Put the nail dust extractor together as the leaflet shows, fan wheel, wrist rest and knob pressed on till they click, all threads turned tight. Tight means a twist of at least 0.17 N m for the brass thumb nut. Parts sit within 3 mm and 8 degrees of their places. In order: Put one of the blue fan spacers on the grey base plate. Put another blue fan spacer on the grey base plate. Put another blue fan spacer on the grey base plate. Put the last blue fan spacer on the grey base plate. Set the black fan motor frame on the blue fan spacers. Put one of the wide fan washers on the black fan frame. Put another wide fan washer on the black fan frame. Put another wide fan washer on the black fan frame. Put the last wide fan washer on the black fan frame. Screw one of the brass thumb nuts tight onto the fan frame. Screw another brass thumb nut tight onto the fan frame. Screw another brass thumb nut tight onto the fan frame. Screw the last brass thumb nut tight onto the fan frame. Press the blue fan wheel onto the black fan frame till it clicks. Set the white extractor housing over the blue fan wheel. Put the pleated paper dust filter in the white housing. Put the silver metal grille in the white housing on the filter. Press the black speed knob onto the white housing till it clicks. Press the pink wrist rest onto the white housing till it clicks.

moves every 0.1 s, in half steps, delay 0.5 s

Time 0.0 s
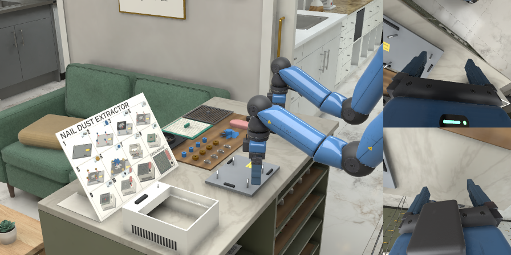C524 R581693693500600500517500599094e638659643 L548693590500600500484500401094e609653543

hold
B500499504
B501495513
B502491525
B503487538
B504483549
B505479558
B506477565
R500500500 B506476570
B507475573
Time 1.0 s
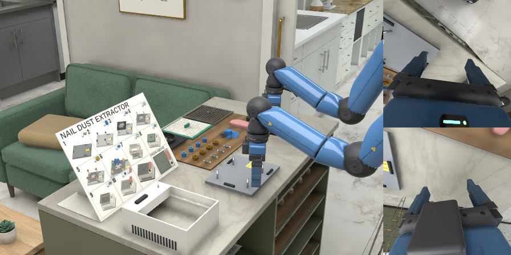C524 R571692689500600500509500600094e632659644 L546693584500600500491500400094e611653541

B507475573
B506476572
B506477568
B505479560
B504483551
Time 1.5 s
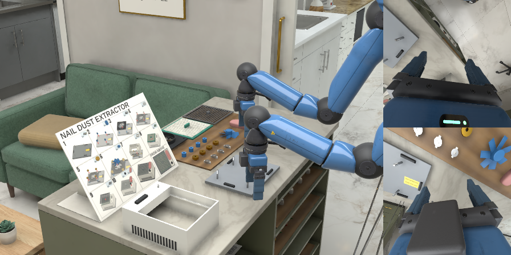C524 R541693672500600500484500599094e611659643 L543693564500600500517500401094e617653539

B503486541
B503490530
B501494517
hold
hold
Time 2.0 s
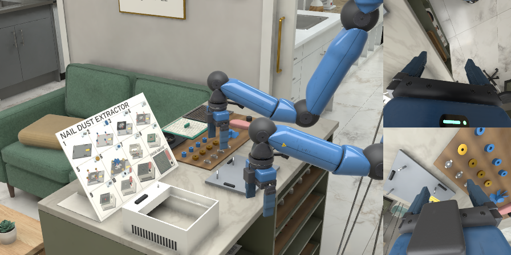C524 R517693648500600500460500592094e592659638 L545693544500600500540500408094e623653538

hold
hold
hold
hold
R500492500e500492500 L500492500e500492500
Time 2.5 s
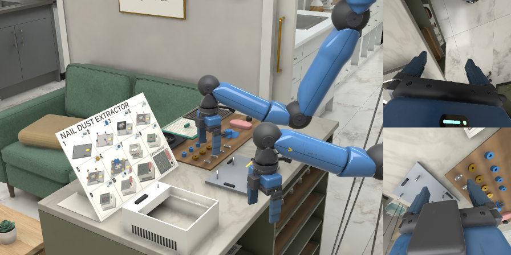C524 R512693642500600500455500589094e588659636 L547693539500600500546500411094e624653538

R500476500e500476500 L500476500e500476500
R502460500e500462500 L502460500e500462500
R502452500e500458500 L502454500e500458500
R502454500e498458500 L502454500e500458500
R500464500e500460500 L500462500e500460500
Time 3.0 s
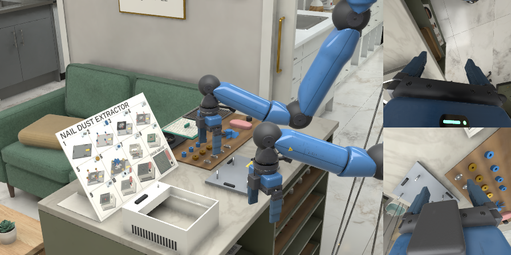C524 R512692642500600500455500589094e588659636 L546692539500600500546500411094e624653538

R500478500e502472500 L500478500e502472500
hold
R500500500 L500500500
hold
hold
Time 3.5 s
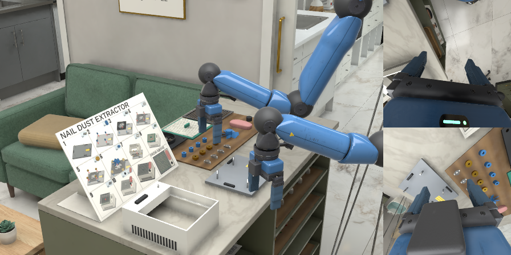C524 R512680642500600500455500589094e588648636 L547680540500600500546500411094e624642538

hold
R486514513500502500460 L503498486
R470532529500502500460 L507500471
R455548546500504500460 L509500457
R444558556500504500500 L509500451
R439562561500506500460 L507500458
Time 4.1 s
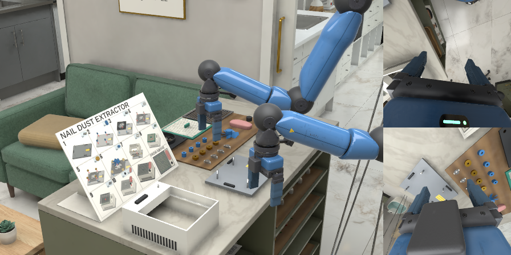C524 R512680642500600500455500589094e588646636 L547680540500600500546500411094e624640538

R439562559501506502468 L507500471
R447554553501504502500 L506500485
R460542543
R475524527500502502500 L500498500
R489510512
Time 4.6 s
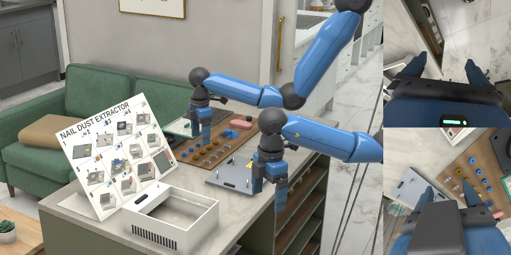C524 R501692653501600500458501591058e577641641 L549680530500600500546500411094e626641534

R495502503
hold
hold
hold
hold
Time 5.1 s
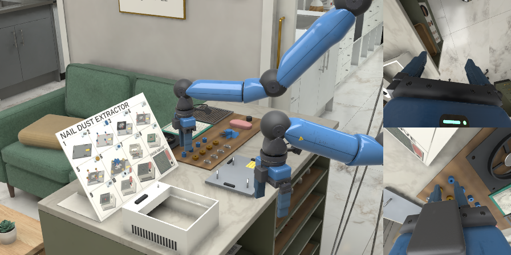C524 R490704664501600499461501592034e566633646 L549680527500600500546500411094e626641533

R497514505
R493526511502500500500
R494526509
R500522502
R500512500
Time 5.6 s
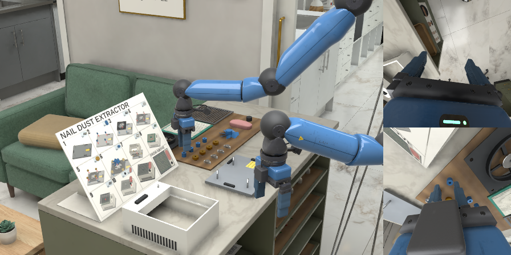C524 R489704664500600500461501592034e566633646 L549680527500600500546500411094e626641533

hold
hold
R502500500500500500474
hold
hold
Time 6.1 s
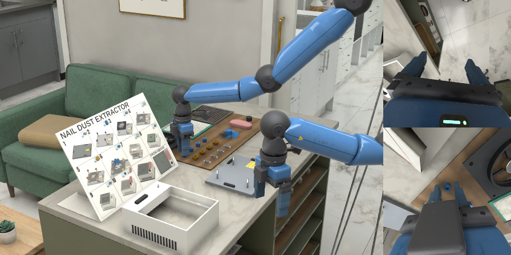C524 R488710665500600500461500592034e563630647 L549680527500600500546500411094e626641533

hold
hold
hold
hold
hold
R500484500
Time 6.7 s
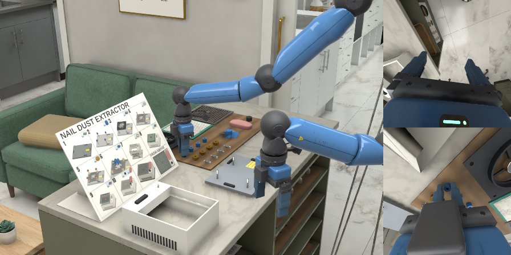C524 R488710666500600500461500592017e563630647 L549680527500600500546500411094e626641533

R502470499
R524464488
R552462474500498500500
R576466462500496500500
R591472453499496498500
R597478451499496498500
R597480451500496498500
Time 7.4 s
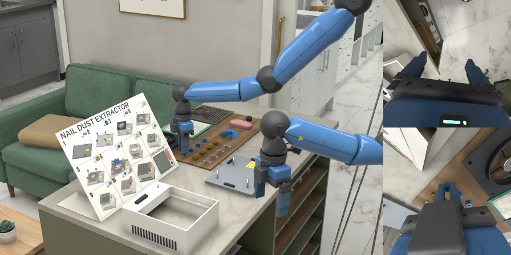C524 R489706665500600500461500592016e567634646 L549680527500600500546500411094e626641533

R595480450500496498500
R592480454498496500500
R583482459498496500500
R566486467
R540492479500498498500
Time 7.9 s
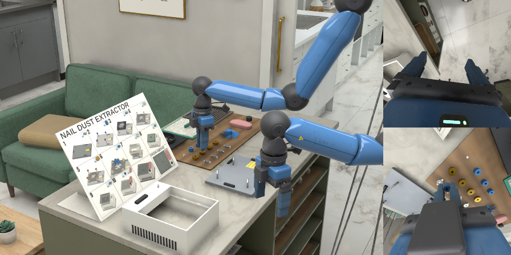C524 R512697654500600501458499591016e593648638 L549680527500600500546500411094e626641533

R517496490
R505498497
R500500500
hold
hold
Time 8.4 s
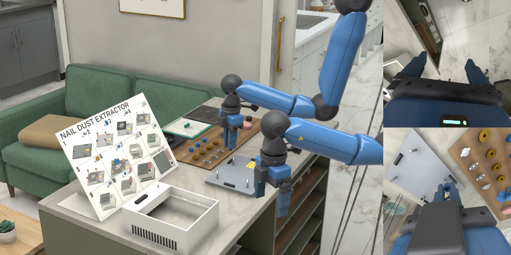C524 R533692643499600500455499589016e611652634 L549680527500600500546500411094e626641533

hold
hold
hold
R500500500
hold
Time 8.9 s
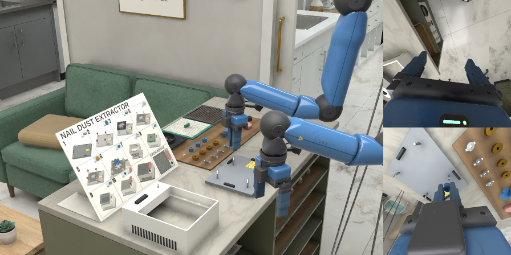C524 R534692642500600501455500589016e612653634 L549680527500600500546500411094e626641533

hold
R499518504
R496534507
R496536507498500500500
R499530506
R500526502
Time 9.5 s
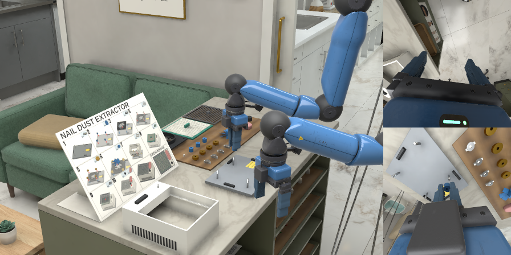C524 R534692642500600501455500589016e612653634 L549680527500600500546500411094e626641533

R500526500
R502524500
R502524500
R500524500
R500522500
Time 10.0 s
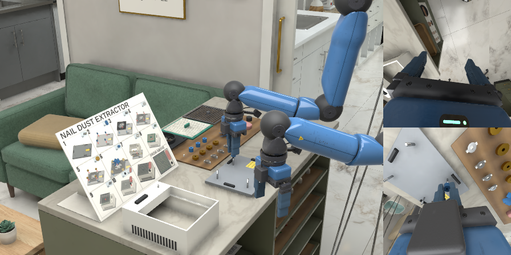C524 R534701644501600500455501589016e612653634 L549680527500600500546500411094e626641533

hold
hold
hold
R500500500500500500514
hold
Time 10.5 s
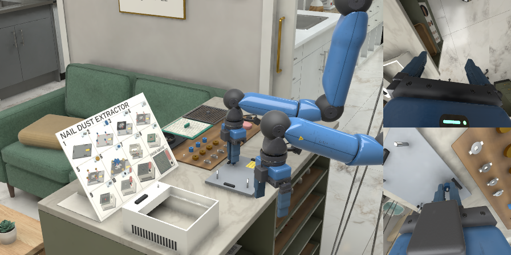C524 R534708644500600500455500589016e613653634 L549680527500600500546500411094e626641533

hold
hold
hold
hold
hold
hold
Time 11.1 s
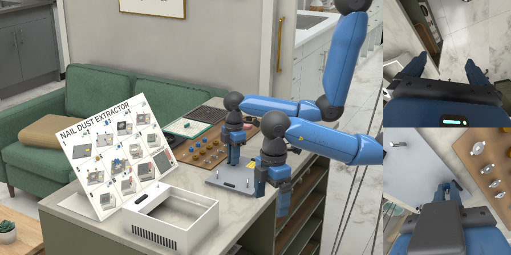C524 R534708644500600500455500589030e613653634 L549680527500600500546500411094e626641533

R500490500
R500480500
R500470500
R498466501500500500504
R480470515
R460478535500502500500
R440492551500504500500
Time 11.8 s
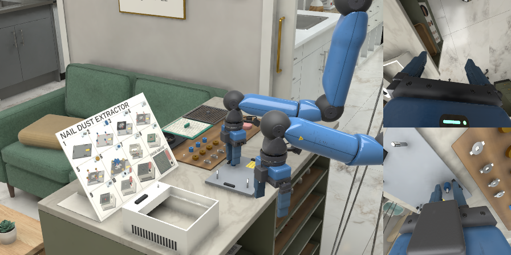C524 R534706644500600500455500589030e613653634 L549680527500600500546500411094e626641533

R426506562500504500500
R421510564500504500500
R421510564502504500500
R421510564502504500500
R426510564500504500500
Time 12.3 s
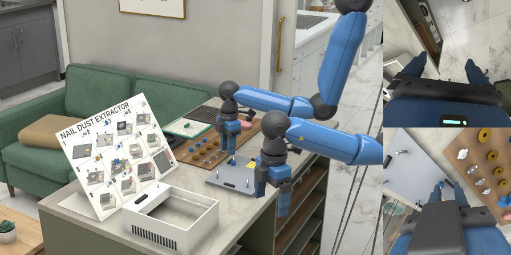C524 R525700650500600500456500590034e603651637 L549680527500600500546500411094e626641533

R437506552
R451504539501502502500
R471504524501502502500
R487502511
hold
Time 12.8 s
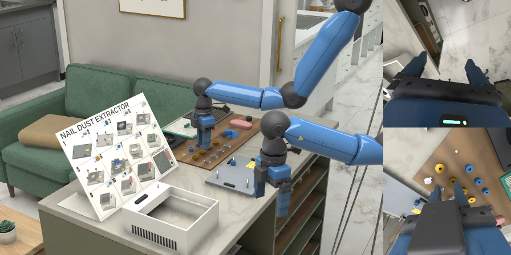C524 R504703668501600499460501592034e580642646 L549680527500600500546500411094e626641533

hold
hold
hold
hold
R497512505
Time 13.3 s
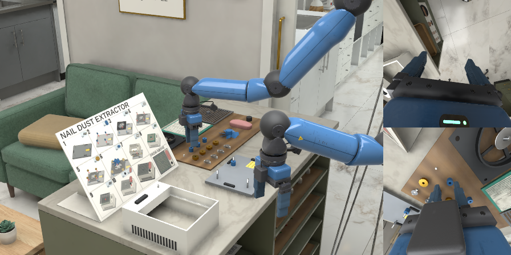C524 R496704675500600500461500592034e571636650 L549680527500600500546500411094e626641533

R495524511
R498526510
R499524504
R500512500
hold
hold
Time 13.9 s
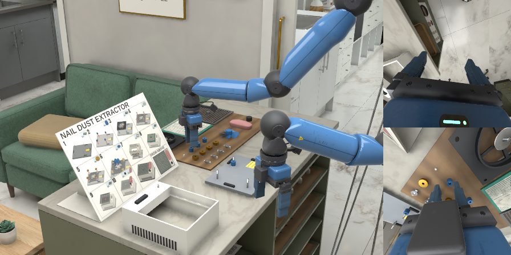C524 R496706675500600500461500592034e570635651 L549680527500600500546500411094e626641533

R500500500500500500474
R500500500
hold
hold
hold
